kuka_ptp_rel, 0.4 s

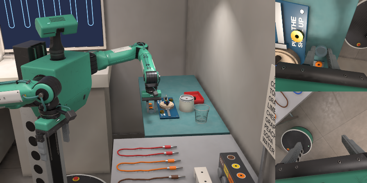R joints 12 109 1 106 112 -97 15, 424 -549 255, 0 0 -100, 0 -100 0, 110. L joints 93 64 -102 125 85 -81 -4, 457 288 13, 0 0 -100, -91 -41 0, 31. Torso joints 566. Base. Camera 1022 -1252 812, -36 85 -38, 92 38 -2

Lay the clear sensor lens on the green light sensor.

R: PTP_REL {A1 -0.06, A2 0.20, A3 0.25, A4 -0.15, A5 0.23, A6 -0.16, A7 -0.07}
L: PTP_REL {A1 6.36, A2 0.73, A3 0.91, A4 -0.01, A5 6.09, A6 -3.86, A7 -1.46}
L: GRIP(0.5)
SET_torso({t1 -2.4})
